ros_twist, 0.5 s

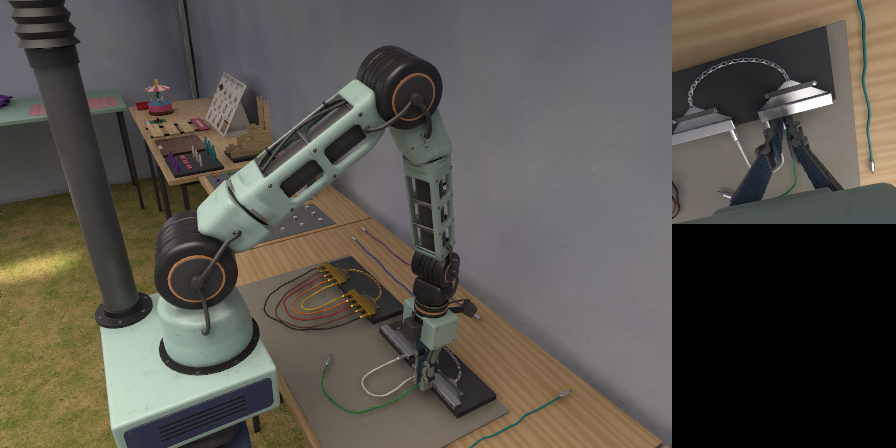R 432 -28 42, -1 -1 -100, 1 -100 1, 8. Base. Camera -48 -586 791, 40 79 -47, 89 -46 -1

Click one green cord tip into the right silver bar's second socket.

twist: {linear: {x: -0.012, y: 0.000, z: -0.001}, angular: {x: 0.00, y: 0.03, z: 0.00}}
gripper: {position: 0.000}
cmd_vel: {linear: {x: 0.000, y: 0.000}, angular: {z: 0.000}}
